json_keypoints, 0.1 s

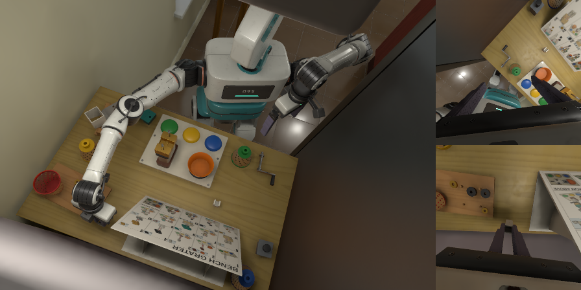R 587 -564 105, 14 -8 -99, 51 86 0, 19. L 340 60 359, 0 0 -100, 50 -87 0, 128. Base. Camera 769 -301 1171, -39 16 -91, 9 99 13
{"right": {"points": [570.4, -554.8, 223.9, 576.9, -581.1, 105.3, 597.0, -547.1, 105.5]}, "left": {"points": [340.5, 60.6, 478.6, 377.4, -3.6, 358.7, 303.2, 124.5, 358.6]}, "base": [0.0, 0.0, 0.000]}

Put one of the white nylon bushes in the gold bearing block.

{"right": {"points": [566.7, -550.2, 274.9, 575.4, -572.3, 156.4, 590.4, -546.9, 156.4]}, "left": {"points": [340.4, 60.7, 478.6, 377.3, -3.6, 358.7, 303.1, 124.5, 358.5]}}
